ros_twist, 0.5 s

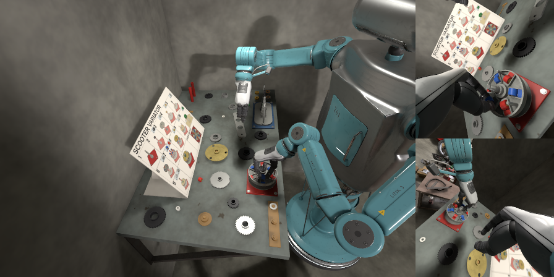R 458 -121 224, 0 0 -100, 42 91 0, 10, tips 15 29 125, 15 65 126, 6 43 74. L 430 71 94, 9 20 -97, -91 42 0, 3, tips 16 -33 124, 16 -58 126, 7 -45 63. Base. Camera 602 536 757, 1 -73 -69, -99 9 -12

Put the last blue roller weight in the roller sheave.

right_twist: {linear: {x: 0.000, y: 0.000, z: 0.000}, angular: {x: 0.00, y: 0.00, z: 0.00}}
right_gripper: {position: 0.010}
right_thumb: {thumb_x: 0.000, thumb_y: 0.000, thumb_z: 0.000}
right_index: {index_x: 0.000, index_y: 0.000, index_z: 0.000}
right_middle: {middle_x: 0.000, middle_y: 0.000, middle_z: 0.000}
left_twist: {linear: {x: 0.002, y: 0.000, z: -0.011}, angular: {x: -0.02, y: -0.05, z: 0.15}}
left_gripper: {position: 0.000}
left_thumb: {thumb_x: 0.000, thumb_y: 0.000, thumb_z: 0.000}
left_index: {index_x: 0.000, index_y: 0.000, index_z: 0.000}
left_middle: {middle_x: 0.000, middle_y: 0.000, middle_z: 0.000}
cmd_vel: {linear: {x: 0.000, y: 0.000}, angular: {z: 0.000}}
